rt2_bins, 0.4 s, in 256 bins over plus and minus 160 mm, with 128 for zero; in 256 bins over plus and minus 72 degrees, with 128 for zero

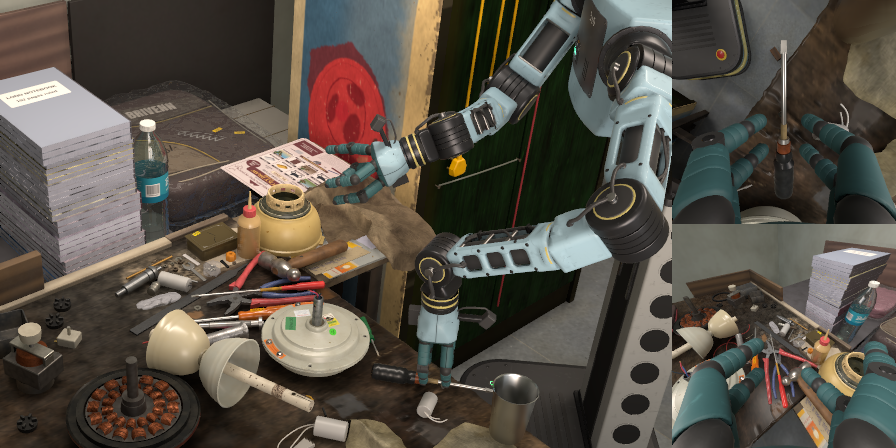R 539 127 235, 89 13 -44, 15 -99 0, 98, tips 19 -28 131, 19 86 120, -19 27 131, -19 -30 131. L 343 384 42, -8 1 -100, 13 99 0, 35, tips 19 26 131, 19 -26 131, -19 -25 131, -19 26 131. Camera 524 1727 1172, 0 -84 -54, -100 -5 7

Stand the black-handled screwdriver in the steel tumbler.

0 128 128 128 128 128 128 32 128 128 128 128 128 128 128 128 128 128 128 128 130 128 121 129 130 127 198 128 123 127 128 134 127 128 135 126 128 121 126
